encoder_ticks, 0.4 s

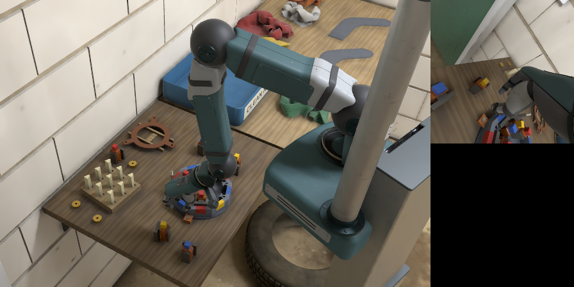R joints -33 67 126 -52 -10, 394 228 104, 9 -6 -99, 76 65 3, 14, tips 15 27 124, 15 68 126, 6 44 73. Torso joints 903. Base. Camera -327 785 1214, 53 -50 -68, -66 -75 5
1673,2812,3477,1459,1938,14,15,27,124,15,68,126,6,44,73,903,0,0,2048

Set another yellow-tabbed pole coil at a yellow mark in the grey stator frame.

1615,2816,3427,1529,2087,14,15,27,124,15,67,126,6,44,74,903,0,0,2048
